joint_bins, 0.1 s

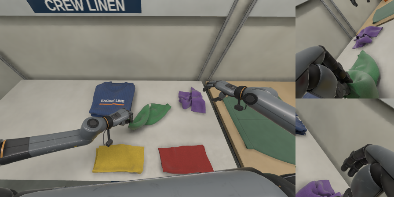R joints -28 76 11 119 89 -25 -19, 503 -397 1049, 31 15 -94, 84 41 35, 52, tips 17 13 123, 27 81 124, 6 81 124, -16 81 121. L joints 33 74 -82 121 -42 -13 101, 421 69 961, 22 -28 -93, -60 71 -36, 0, tips 13 -40 123, 24 -51 125, 6 -55 126, -13 -47 121. Torso joints 788. Base. Head -5 52. Camera 125 -6 1536, 61 -5 -79, -9 -100 0

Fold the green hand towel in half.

128 128 128 128 128 128 128 139 128 128 128 128 128 128 128 128 128 128 128 128 124 127 131 127 125 129 129 0 128 128 128 128 128 128 128 128 128 128 128 128 128 128 128 128 128 128
